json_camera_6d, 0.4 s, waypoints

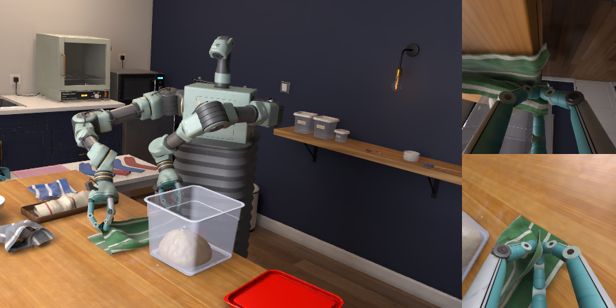R -402 234 1480, 10 92 -37, -70 33 63, 0, tips 0 -12 145, 6 4 144, -5 4 143. L -195 198 1688, 29 91 -30, 30 22 93, 0, tips 0 8 144, 6 -1 143, -8 -5 144. Base. Camera 1579, 9 -96 -25
{"right": {"position": [-0.402, 0.234, 1.480], "rotation": [-0.704, -0.199, -0.681, -0.702, 0.334, 0.629], "gripper": 0.000, "thumb": [0.000, -0.012, 0.145], "index": [0.006, 0.004, 0.144], "middle": [-0.005, 0.004, 0.143]}, "left": {"position": [-0.195, 0.198, 1.688], "rotation": [-0.909, 0.358, 0.214, 0.303, 0.216, 0.928], "gripper": 0.000, "thumb": [0.000, 0.008, 0.144], "index": [0.006, -0.001, 0.143], "middle": [-0.008, -0.005, 0.144]}, "base": [0.000, 0.000, 0.000]}

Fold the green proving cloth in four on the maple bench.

{"right": {"position": [-0.416, 0.243, 1.496], "rotation": [-0.710, -0.187, -0.679, -0.693, 0.359, 0.626], "gripper": 0.000, "thumb": [0.000, -0.003, 0.140], "index": [-0.005, -0.002, 0.137], "middle": [0.004, -0.002, 0.137]}, "left": {"position": [-0.209, 0.209, 1.704], "rotation": [-0.905, 0.370, 0.209, 0.306, 0.228, 0.924], "gripper": 0.000, "thumb": [0.000, 0.001, 0.140], "index": [-0.005, 0.003, 0.137], "middle": [0.004, 0.002, 0.137]}, "base": [0.000, 0.000, 0.000]}
